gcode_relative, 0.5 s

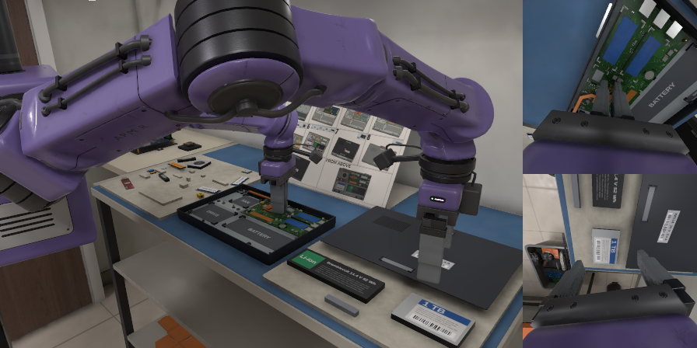R 555 -407 116, 0 0 -100, 87 50 0, 94. L 547 23 30, 0 0 -100, -82 -57 0, 11. Base. Camera 94 -742 445, 44 83 -35, 87 -48 -4

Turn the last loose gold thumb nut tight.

T2 G91 G1 X-0.3 Y-0.7 Z0.3 A-0.1 B-0.1 C11.9 S25.5
